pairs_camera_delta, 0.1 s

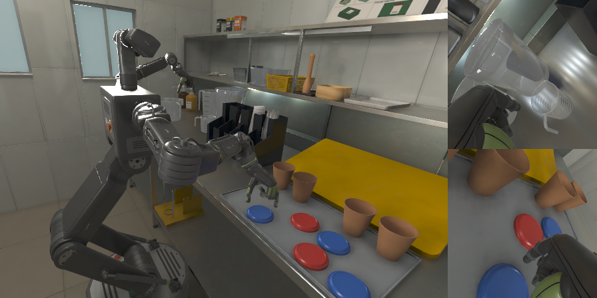R 134 183 826, -9 98 20, 97 13 -20, 55, tips 15 -1 125, 15 95 125, 6 44 74, -10 40 66, -21 39 60. L -243 -382 1554, -13 86 50, -88 13 -46, 69, tips 15 12 123, 15 -101 125, 6 -43 74, -9 -41 66, -21 -39 59. Base. Camera 512, 6 -93 -36

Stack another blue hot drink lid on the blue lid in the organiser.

R: position x=+1 y=+7 z=-1 rotation rx=+0.0 ry=+0.0 rz=-0.2 thumb thumb_x=+0 thumb_y=+0 thumb_z=+0 index index_x=+0 index_y=+0 index_z=+0 middle middle_x=+0 middle_y=+0 middle_z=+0 ring ring_x=+0 ring_y=+0 ring_z=+0 little little_x=+0 little_y=+0 little_z=+0 | L: position x=+0 y=+0 z=+0 grip=+1 thumb thumb_x=+0 thumb_y=+0 thumb_z=+0 index index_x=+0 index_y=-4 index_z=-2 middle middle_x=+0 middle_y=+0 middle_z=+0 ring ring_x=+0 ring_y=+1 ring_z=-1 little little_x=+1 little_y=+0 little_z=-1 | base forward=+0 left=+0 turn_left=+0.0
